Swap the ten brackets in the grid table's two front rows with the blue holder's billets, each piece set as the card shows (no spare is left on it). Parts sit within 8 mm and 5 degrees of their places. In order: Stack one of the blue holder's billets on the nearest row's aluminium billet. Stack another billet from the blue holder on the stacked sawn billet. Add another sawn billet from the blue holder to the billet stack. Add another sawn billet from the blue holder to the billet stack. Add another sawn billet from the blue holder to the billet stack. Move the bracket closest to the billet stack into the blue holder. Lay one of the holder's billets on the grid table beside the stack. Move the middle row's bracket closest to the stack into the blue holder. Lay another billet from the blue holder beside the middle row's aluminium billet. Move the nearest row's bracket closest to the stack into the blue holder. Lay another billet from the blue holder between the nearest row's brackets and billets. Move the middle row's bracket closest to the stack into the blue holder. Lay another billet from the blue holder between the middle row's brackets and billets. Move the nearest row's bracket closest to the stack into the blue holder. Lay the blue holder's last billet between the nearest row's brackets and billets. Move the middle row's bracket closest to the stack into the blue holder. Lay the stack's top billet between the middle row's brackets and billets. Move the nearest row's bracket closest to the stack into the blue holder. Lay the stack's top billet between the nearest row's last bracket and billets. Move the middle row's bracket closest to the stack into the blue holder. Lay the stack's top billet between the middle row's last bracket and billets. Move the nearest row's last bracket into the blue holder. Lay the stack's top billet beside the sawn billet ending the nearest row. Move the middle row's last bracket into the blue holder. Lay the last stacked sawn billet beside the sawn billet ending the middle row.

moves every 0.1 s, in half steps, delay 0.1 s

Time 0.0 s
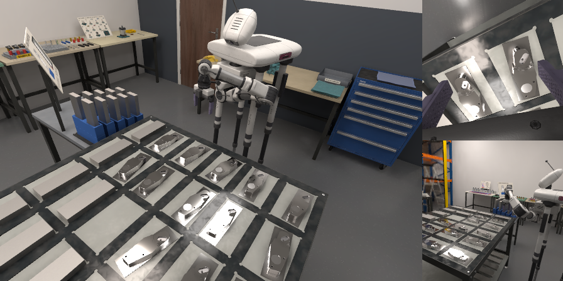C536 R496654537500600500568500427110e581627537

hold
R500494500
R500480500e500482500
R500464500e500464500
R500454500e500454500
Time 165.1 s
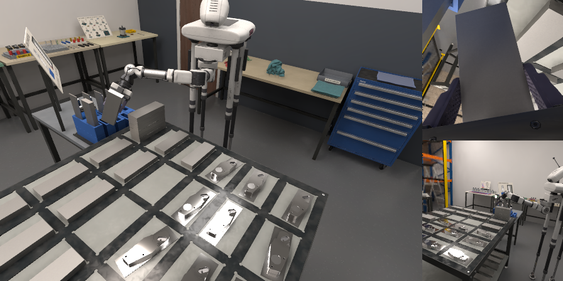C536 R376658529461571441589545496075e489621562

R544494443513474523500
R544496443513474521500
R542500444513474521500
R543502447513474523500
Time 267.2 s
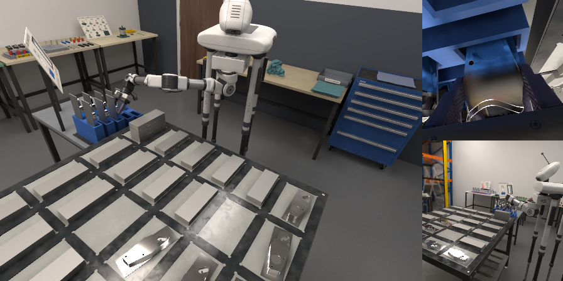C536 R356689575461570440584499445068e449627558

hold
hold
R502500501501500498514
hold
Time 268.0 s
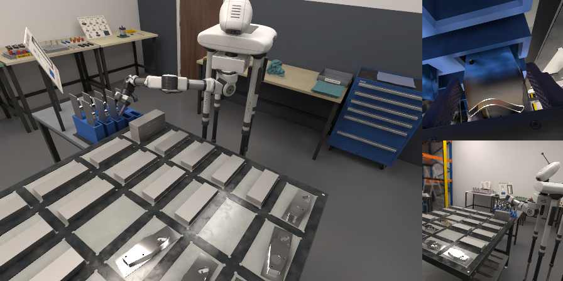C536 R356690575461570440583499445082e449627558

R512478518e504492498
R521466529
R528464531504500498500
R535470523510500492500
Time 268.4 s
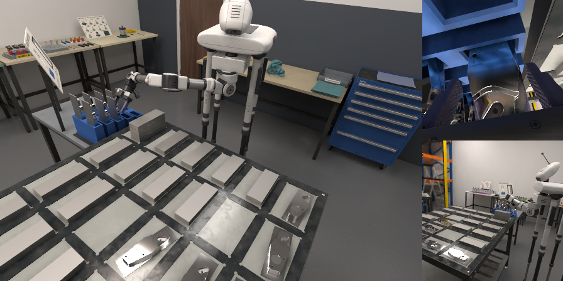C536 R360683581461571441583499445082e449624558

R540478508518498488514
R544484499526500483500
R547486491529500479500
R547488484530500477500
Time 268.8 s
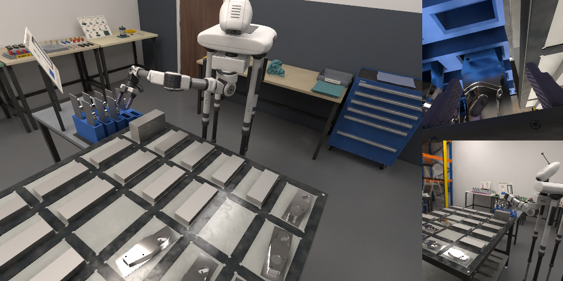C536 R370680581470584454583499445082e455621550

R546490478531500480500
R544490474531500480500
R544490474532500478500
R541490475532498478500
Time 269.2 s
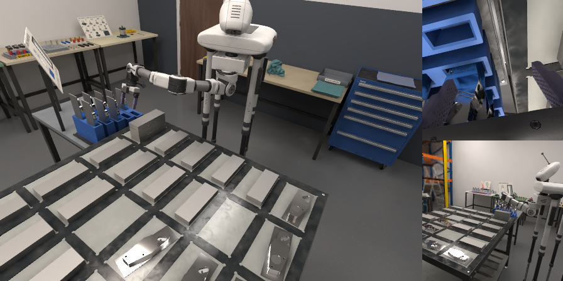C536 R380677577484596476583500444096e462622539

R542490473529498479500
R542488473529500479500
R543488471531500480500
R542488470531500480500
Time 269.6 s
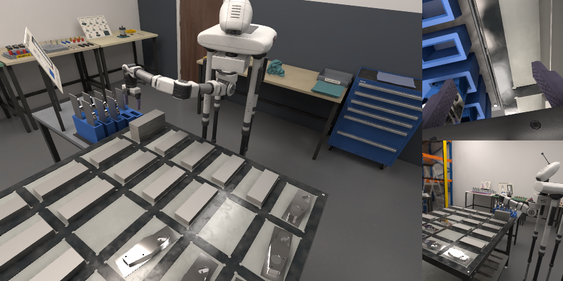C536 R389675571499600498583500445096e469626531

R542488470532500478500
R541488472532500478500
R542488473529500479500
R542486470529500479500e525508481
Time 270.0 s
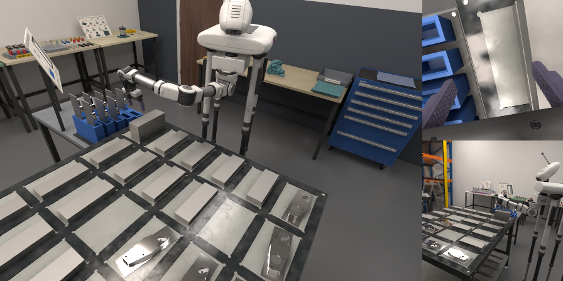C536 R398672565514597521583500444096e474631526

R542486470531500480500e524496482
R542484470531500480500e523494484
R542484470529500479500e518494488
R542484470529502479500e517496490
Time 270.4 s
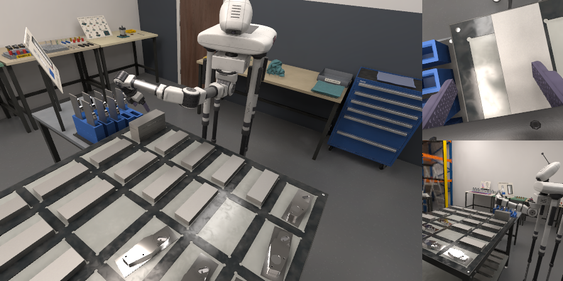C536 R408669559528586543583500445096e480630522

R535484473528500480500e512492493
R530486477523500484500e508488496
R524490482516500487500e507492497
R515494488511500491500e504488501
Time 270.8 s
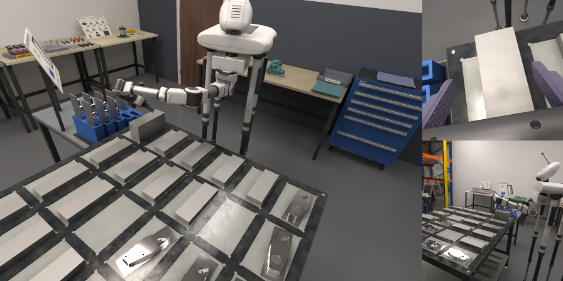C536 R414666554537574557583500445096e482629521

R506498494
R501498498501500498500
hold
hold
hold
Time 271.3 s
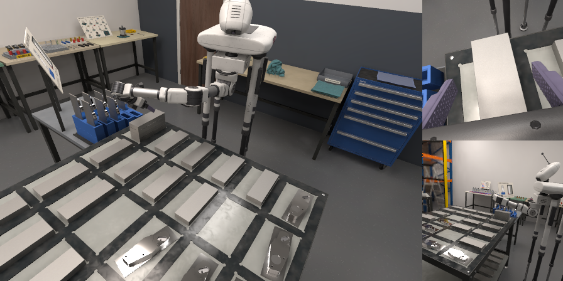C536 R415665553539571558583500445096e482628521

hold
R500502500
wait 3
R500518500
R500538500502500501500
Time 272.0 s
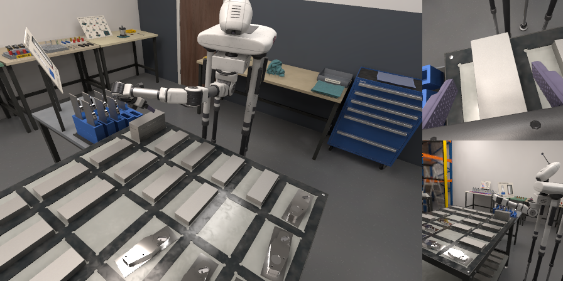C536 R415666553539571558583500445096e482628521

R498558499
R498568499
R500562500
R502548501
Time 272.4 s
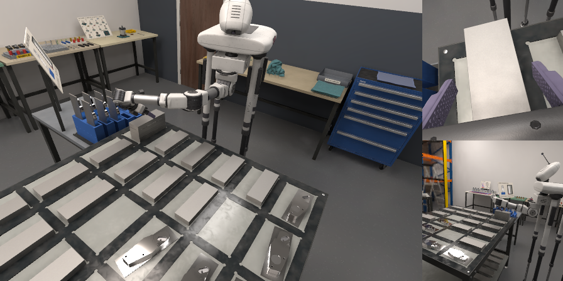C536 R415679553539571559583501445096e482636520

R502524501e503502499
R500508500e500496500
hold
R500500500500498500460
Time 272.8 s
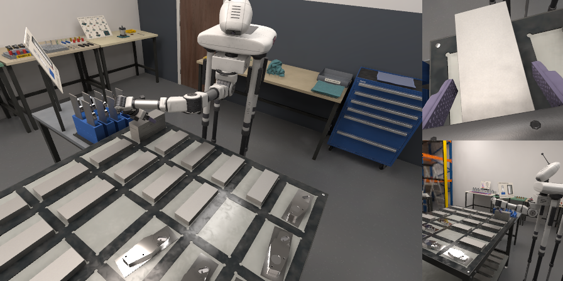C536 R415683553538571559583501445096e482636520

R500500500500498500460
R500498500500500500460
hold
R500500500500500500460
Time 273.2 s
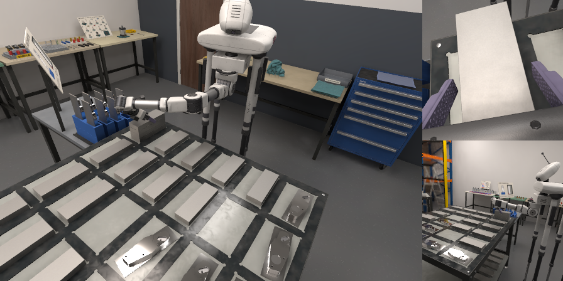C536 R415683553538571559584501445082e482637519

R498500499500500500460
R498498499500500500490
R498486499500500500490
R500468500500500500490
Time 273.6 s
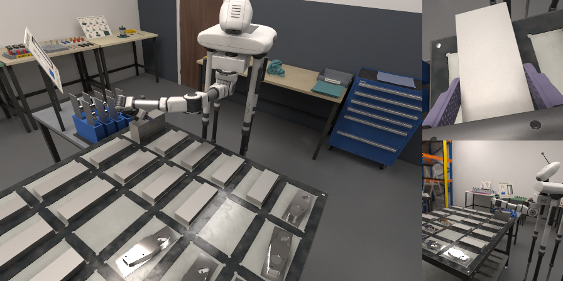C536 R415683553538571559584501445075e482636519

R500448500
R502442501
R498454499
R499476497
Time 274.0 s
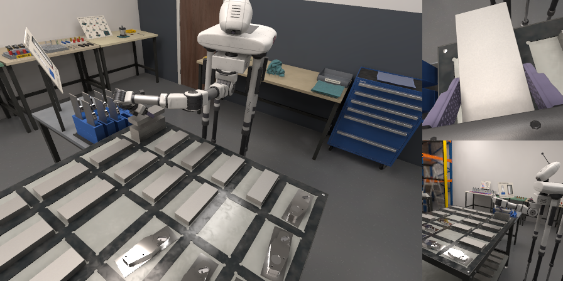C536 R415674553538572559583501445075e483632520

hold
hold
hold
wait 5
R504494493501496498500
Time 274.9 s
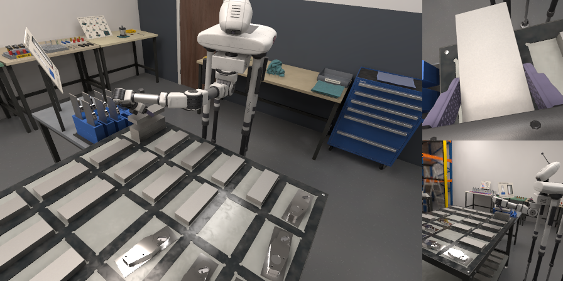C536 R415673553538571559583501445075e483632520

R511494488501492498500
R520496475500484500500
R529496461500478500500e557494473
R537498448503470499500e570494468
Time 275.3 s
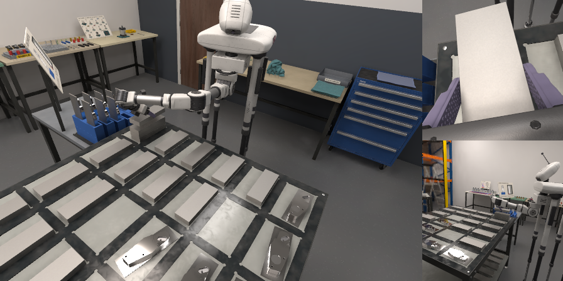C536 R419674548531571563589501455075e490632516

R543498440501466498500e584496468
R546500435500464500500e588496470
R548500433500462500500e592498475
R548500433501462498500e590498481
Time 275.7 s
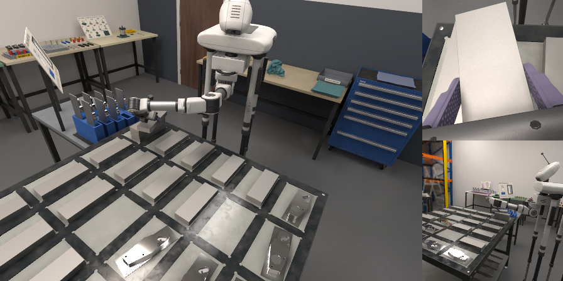C536 R429676534513571569598501481075e510631509

R546500435501462498500e588498487
R546500435500464500500e585498492
R546500432502464501500e584500497
R546498432502464501500e579498500
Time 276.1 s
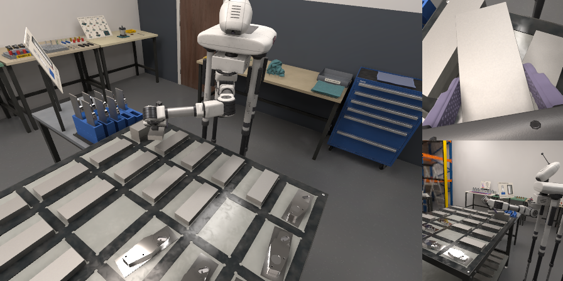C536 R439677520493571570600501509075e529631507

R546500432501464498500e574498504
R546500432501464498500e572500508
R546500432500462500500e573500510
R546500432502462501500e569500513
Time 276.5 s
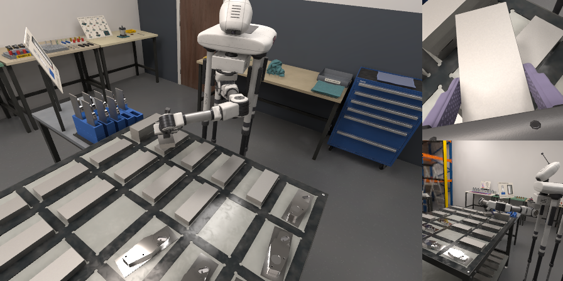C536 R449679505474571565593500537075e544631508

R547500430502462501500
R547500430500462500500
R549500431500464500500
R550500430500464500500
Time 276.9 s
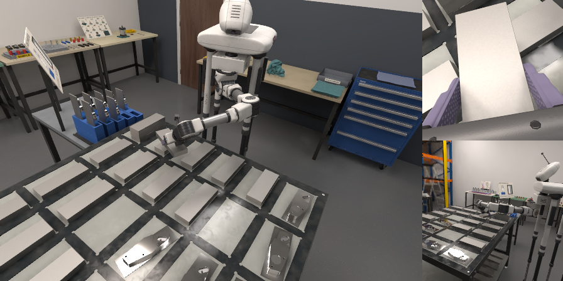C536 R460680490456571555578501562075e557632512

R548500429500462500500
R548500429502462501500e543494519
R550500430502462501500
R550500430500462500500
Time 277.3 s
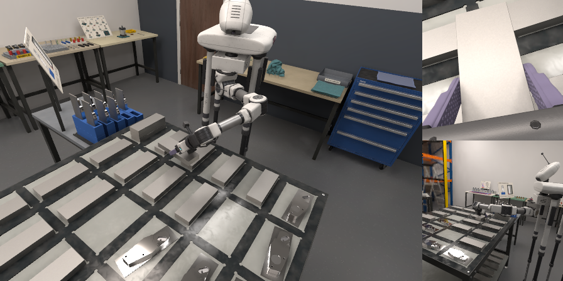C536 R470682475442571540557500582075e567632515

R550500430500464500500
R551500428500464500500
R551500428500462500500
R551500428499462502500
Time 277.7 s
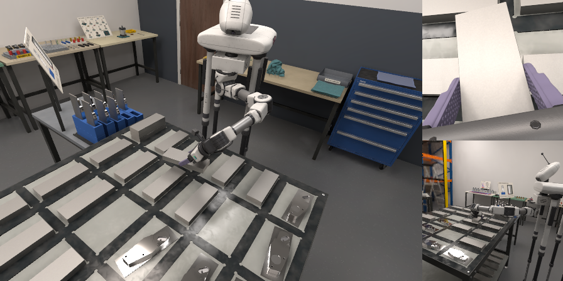C536 R482683459434572522532500595075e573632519

R553500429499462502500
R553502429500462500500
R553502429500462500500e513494509
R554500428499464502500e508494506
